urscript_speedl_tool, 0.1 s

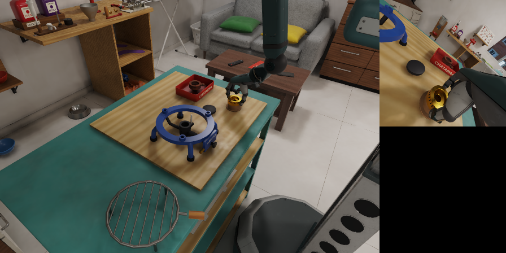R 202 551 832, -6 100 2, -69 -5 72, 34, tips 15 13 125, 15 79 125, 6 44 73. Camera 605, 1 65 76, 100 -2 0

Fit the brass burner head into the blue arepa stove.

speedl(in_tool([0.000, 0.000, 0.000, 0.00, 0.00, 0.00]), a=5)
rq_move(207)
set_thumb([0.002, 0.016, -0.011])
set_index([0.002, -0.016, -0.011])
set_middle([0.000, 0.001, -0.022])
